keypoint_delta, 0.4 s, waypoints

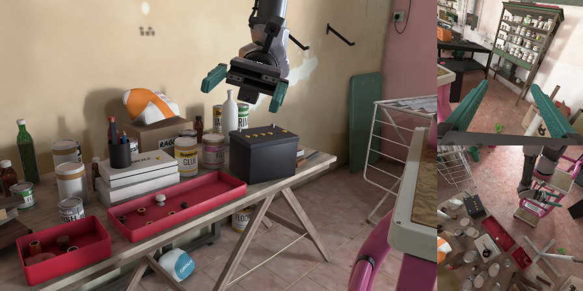R 29 81 428, -24 7 -97, -95 -23 22, 80. Camera 502, 0 34 94, 100 0 0

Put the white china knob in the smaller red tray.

R500506509460493507518510501
